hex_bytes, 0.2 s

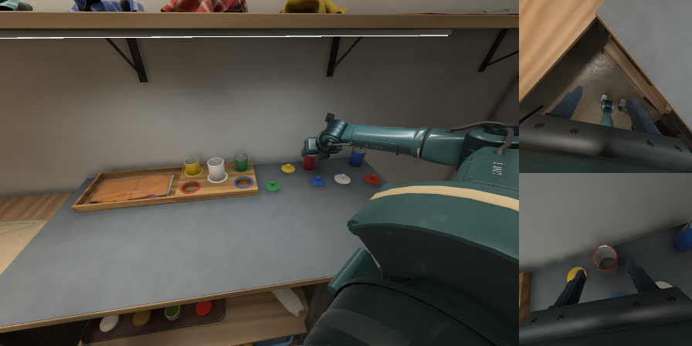R 208 389 664, -2 72 70, 100 -2 4, 74. L -437 344 41, -9 99 10, 74 0 67, 80. Base. Head -42 36. Camera 483, 0 59 81, 100 0 0

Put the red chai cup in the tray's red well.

80681480480080080054880080080080080080046F800800800800800
